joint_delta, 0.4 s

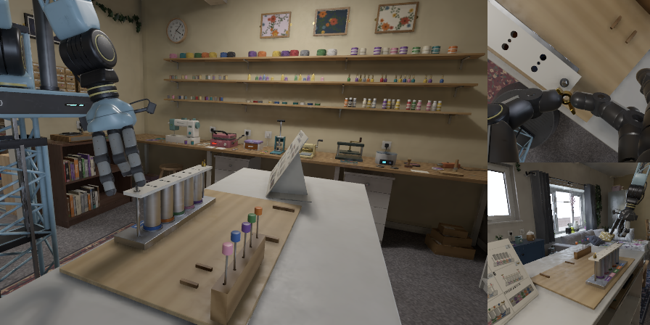R joints 28 33 32 140 70 -8 -25, 540 43 201, 24 15 -96, 65 -76 5, 9, tips 0 -20 158, 30 96 175, 0 12 161, -30 96 176. Torso joints 691. Base. Camera 1042 -391 369, -42 88 -21, 90 44 5

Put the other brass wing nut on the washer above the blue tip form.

R515535526491469468524491t500503499i500505498m500495498r500505497 B500500500
